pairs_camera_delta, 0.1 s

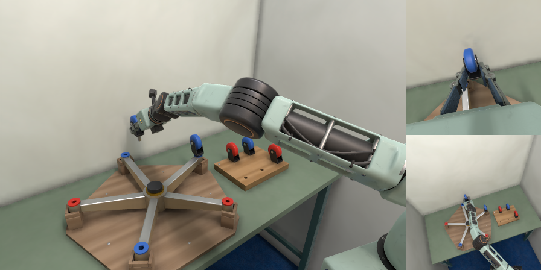R -247 -26 1029, -52 22 82, 78 -28 57, 33. Base. Camera 647, 1 -89 -46

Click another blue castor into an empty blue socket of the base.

position x=-38 y=+15 z=-14 rotation rx=+0.0 ry=-1.0 rz=-0.6 grip=-33
